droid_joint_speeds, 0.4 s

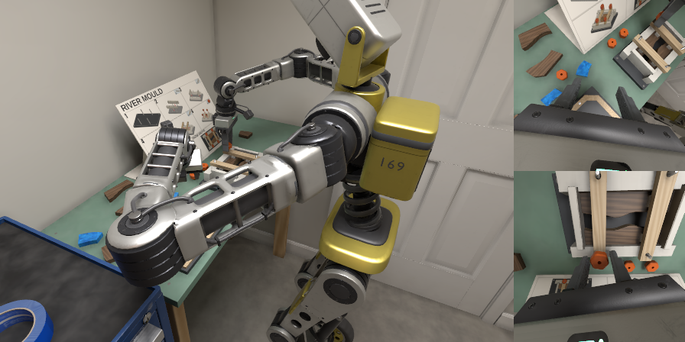R joints 89 33 -99 92 -92 81 -137, 473 -136 81, 0 -1 -100, -28 96 -1, 38. L joints 72 66 -79 126 -105 54 10, 427 156 135, 38 -45 -81, -77 -64 0, 65. Torso joints 453. Base. Camera -71 671 614, 39 -74 -55, -88 -48 2

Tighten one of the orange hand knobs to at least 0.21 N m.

[0.00, 0.00, 0.01, 0.00, -0.01, 0.00, -0.54, 1.00, 0.00, 0.00, 0.00, 0.00, 0.00, 0.00, 0.00, 0.41, 0.000, 0.000, 0.000, 0.000]
